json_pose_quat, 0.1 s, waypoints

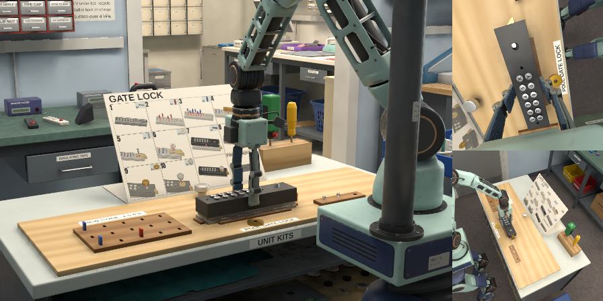R 418 126 942, 0 0 -100, -100 -1 0, 58. Base. Camera -841 912 1395, 84 -49 -23, -50 -86 0
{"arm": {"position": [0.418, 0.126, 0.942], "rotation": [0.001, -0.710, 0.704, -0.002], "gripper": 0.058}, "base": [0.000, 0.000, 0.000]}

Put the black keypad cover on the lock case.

{"arm": {"position": [0.418, 0.126, 0.938], "rotation": [0.001, -0.708, 0.706, -0.001], "gripper": 0.048}, "base": [0.000, 0.001, -0.001]}
